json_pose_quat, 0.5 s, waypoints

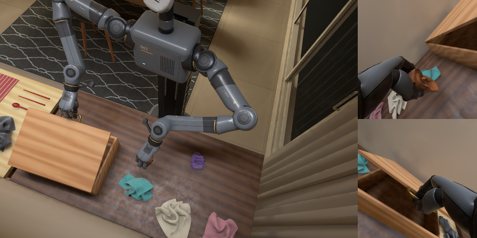R 481 -300 1049, 19 3 -98, 97 11 19, 0, tips 16 43 122, 24 51 124, 6 49 123, -13 46 119. L 515 110 1006, 2 -1 -100, -98 20 -2, 26, tips 16 -25 124, 25 -68 125, 6 -69 124, -14 -68 121. Base. Camera 774 319 2074, -44 -12 -89, -41 91 8
{"right": {"position": [0.481, -0.300, 1.049], "rotation": [0.063, 0.661, 0.744, 0.074], "gripper": 0.000, "thumb": [0.016, 0.043, 0.122], "index": [0.024, 0.051, 0.124], "middle": [0.006, 0.049, 0.123], "ring": [-0.013, 0.046, 0.119]}, "left": {"position": [0.515, 0.110, 1.006], "rotation": [0.006, -0.632, 0.775, -0.009], "gripper": 0.026, "thumb": [0.016, -0.025, 0.124], "index": [0.025, -0.068, 0.125], "middle": [0.006, -0.069, 0.124], "ring": [-0.014, -0.068, 0.121]}, "base": [0.000, 0.000, 0.000]}

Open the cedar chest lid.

{"right": {"position": [0.500, -0.297, 1.086], "rotation": [0.045, 0.662, 0.746, 0.051], "thumb": [0.021, 0.069, 0.109], "index": [0.023, 0.035, 0.116], "middle": [0.006, 0.042, 0.119], "ring": [-0.013, 0.045, 0.119]}, "left": {"position": [0.516, 0.110, 1.006], "thumb": [0.017, -0.026, 0.123], "middle": [0.006, -0.068, 0.124]}}
